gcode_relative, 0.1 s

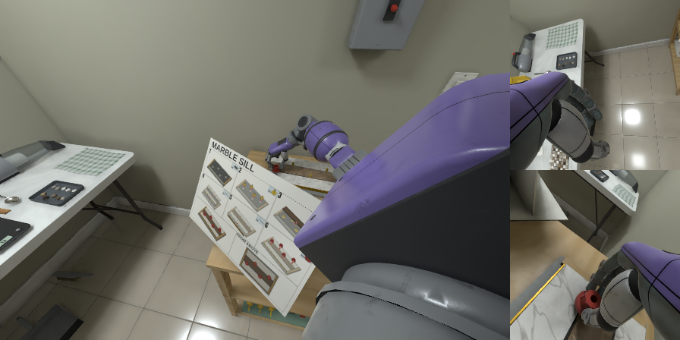R 441 -566 53, 0 -1 -100, 85 53 -1, 21, tips 15 28 124, 24 64 125, 6 64 125, -10 40 66. L 559 292 503, -37 21 -91, -79 44 42, 30, tips 15 -24 125, 23 -69 125, 6 -69 125, -10 -40 66. Base. Head -49 41. Camera 123 -63 547, 50 -56 -66, -75 -66 0

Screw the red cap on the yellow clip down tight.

T1 G91 G1 X0.1 Y0.3 Z-0.5 A0.1 B-0.1 C-10.6 S19.2
T1 M100 (thumb) 0.2 3.7 -0.3
T2 G91 G1 X0.0 Y0.0 Z0.0 A0.0 B0.0 C0.0 S29.7
